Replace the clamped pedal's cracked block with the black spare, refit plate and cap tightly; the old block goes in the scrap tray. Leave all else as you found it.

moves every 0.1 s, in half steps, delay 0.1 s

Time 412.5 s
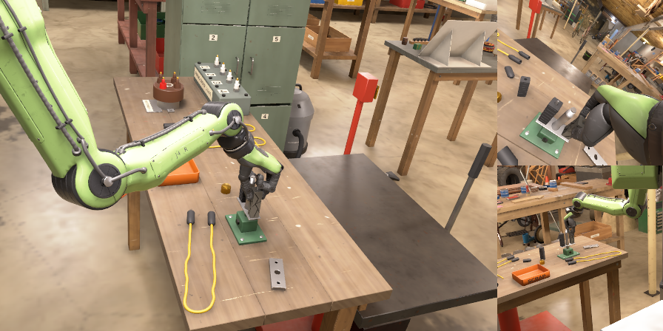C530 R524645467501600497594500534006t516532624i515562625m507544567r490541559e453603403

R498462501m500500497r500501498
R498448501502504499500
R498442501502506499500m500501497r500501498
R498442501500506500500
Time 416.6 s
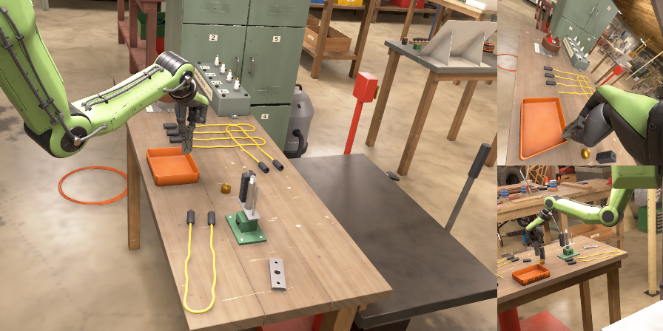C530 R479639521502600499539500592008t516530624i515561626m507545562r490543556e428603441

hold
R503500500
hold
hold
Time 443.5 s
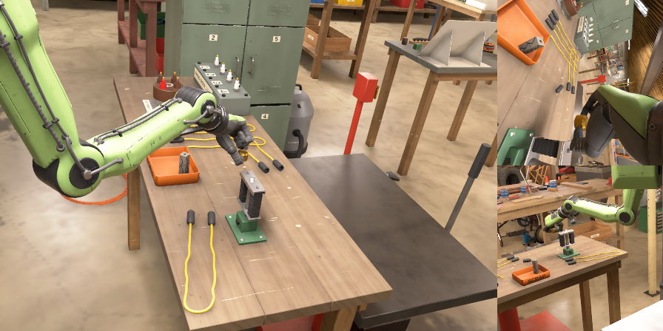C530 R518636487560579489519500598011t518528607i518564608m506545563r490543556e442607413

R532492422500518500500
R525504442500512500500
R514512468499506498500
R505512489t500504498i501494498
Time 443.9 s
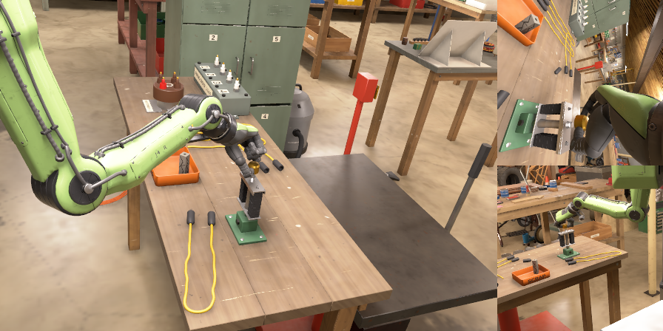C530 R523637474559579483528499596011t518528607i518564608m506545563r490543556e445606402

R502508499t500501499i501496499
Ri501497499m500500502r500500501
Rm500500503r500499502
hold
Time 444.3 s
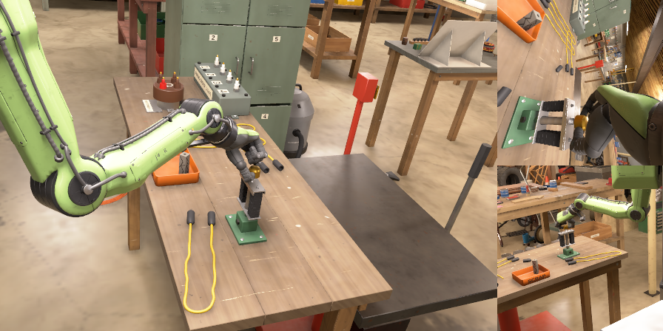C530 R524638474559579483528500596011t518528607i518564608m506545564r490543557e445606402

R498500501500500500500m500499502r500499502
R497500502501500502500
R496502501501502502500
R497508500
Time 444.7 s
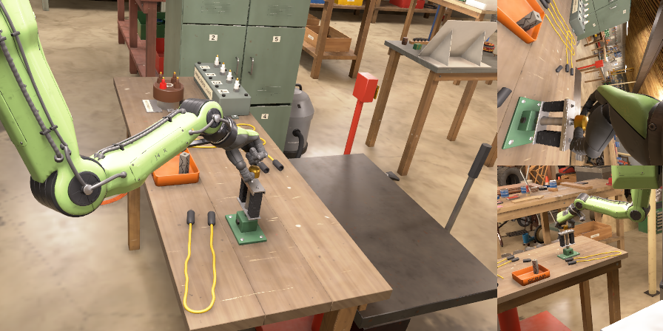C530 R523638474559579483528499596011t518528607i518564608m506544566r490542559e445606402

R500514500
R500514500500498500500
R500512500500500503500
R500508500501508509500
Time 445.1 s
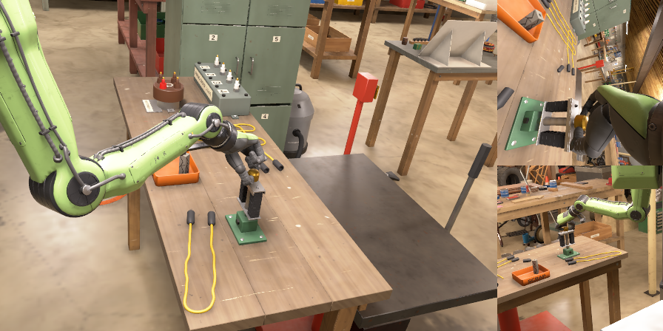C530 R523641474558580483528500596011t518528606i518564608m506544566r490542559e445606402

R500504500506516515500i500496499
R500504500509526523500
R502502499511536529500
R502502499514540529500t501502499i501495499
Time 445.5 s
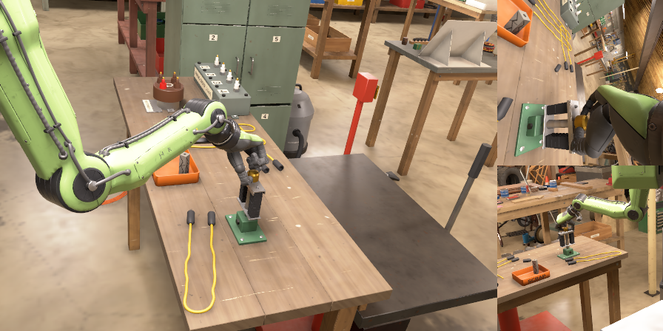C530 R523641474542589479546499589011t517528606i518564608m506544566r490542559e447605406

R502502499516540525500t501503498i501495498m500501499r500501499
R500502497518542524500i501494498m500501498r500501498
R500502497519544523500t501504498
R500502497520544520500i501493497m500500498r500501498
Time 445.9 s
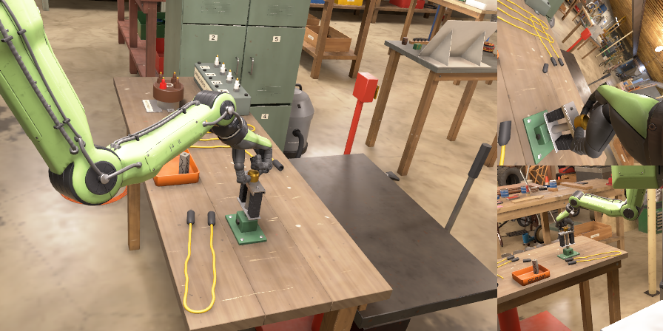C530 R522642474519597483571499570011t517529606i518564608m506545565r490543557e451604409

R500504497521542519500t501504498m500500498
R500504497522542516500
R500502497523542515500
R500502497521534512500
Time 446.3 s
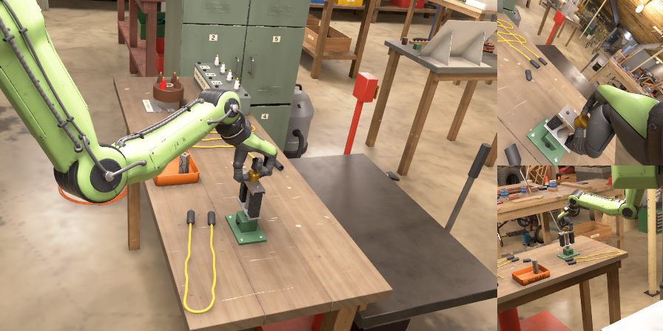C530 R521642474503600496589499545011t517529606i518564608m506545563r490543556e452604408

R499502498516526508500
R499496498508514504500
R499488498
R499488498500502500500
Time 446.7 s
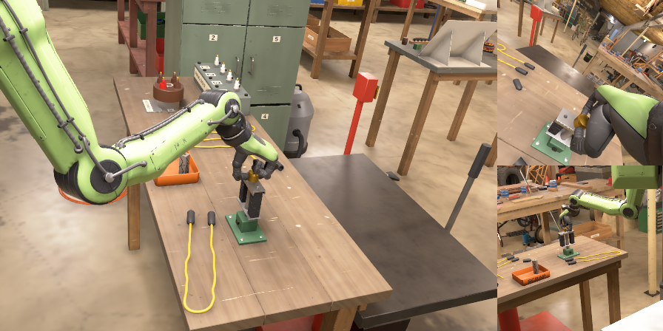C530 R521641474499600503594500533011t518529607i518564608m506545563r490543556e452604408

hold
hold
hold
R498496501t500503498i501494497
R498498501502498499500t500501499i500498499
